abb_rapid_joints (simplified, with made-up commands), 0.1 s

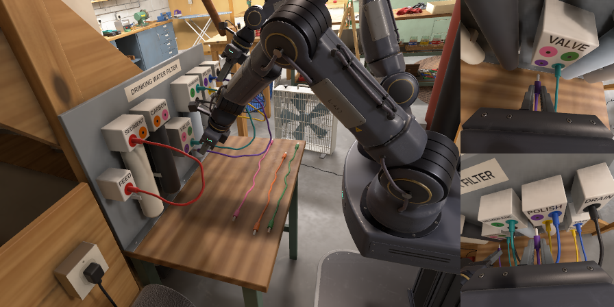R joints -13 20 -7 86 -17 40 15, 604 -199 328, 58 13 -81, -2 -98 -18, 12. L joints -18 44 4 93 -66 26 75, 606 24 163, 58 -13 -81, 1 -99 17, 12. Torso joints 465. Base. Camera 211 716 613, 35 -78 -52, -94 -33 -12
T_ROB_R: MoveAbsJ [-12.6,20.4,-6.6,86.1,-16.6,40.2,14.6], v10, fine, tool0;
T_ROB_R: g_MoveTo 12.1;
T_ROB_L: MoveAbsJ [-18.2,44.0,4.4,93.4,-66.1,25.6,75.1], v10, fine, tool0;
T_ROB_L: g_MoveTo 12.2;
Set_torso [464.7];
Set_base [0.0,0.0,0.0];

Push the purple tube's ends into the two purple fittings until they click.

T_ROB_R: MoveAbsJ [-10.5,22.5,-5.7,84.2,-14.9,39.7,11.6], v150, fine, tool0;
T_ROB_R: g_MoveTo 0.4;
T_ROB_L: MoveAbsJ [-16.3,45.4,6.8,90.4,-63.9,26.5,70.5], v150, fine, tool0;
T_ROB_L: g_MoveTo 0.5;
Set_base [-0.1,0.0,0.0];
